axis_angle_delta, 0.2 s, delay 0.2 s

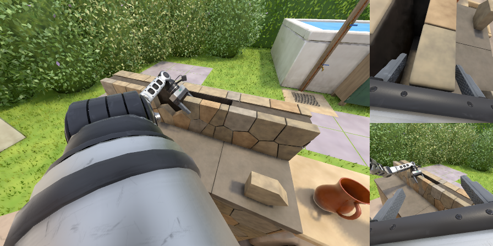R 392 -102 1304, 9 99 -7, 94 -7 33, 110. L 366 557 952, 51 -59 -63, -76 -64 -1, 94. Base. Head 63 43. Camera 78 74 1358, 33 65 -69, 89 -45 0

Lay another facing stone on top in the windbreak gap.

right position: 0.0 0.0 0.0
left position: 0.2 -1.3 7.2; rotation: -0.82 -0.33 -0.47 0.9
base: 0.0 0.0 0.0
